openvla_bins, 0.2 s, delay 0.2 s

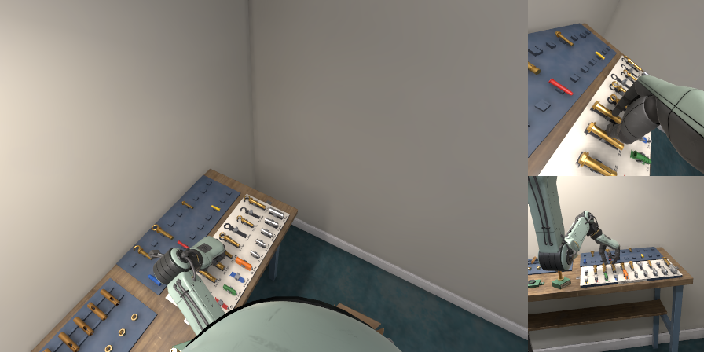R -192 298 873, -4 68 73, 50 -62 61, 9, tips 19 35 148, 21 74 149, 8 52 89, -13 48 79. Base. Camera 911, 0 -65 -76

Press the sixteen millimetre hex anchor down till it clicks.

128 128 128 128 128 128 26 128 128 128 128 130 128 128 128 128 128 128 128 128 128 128
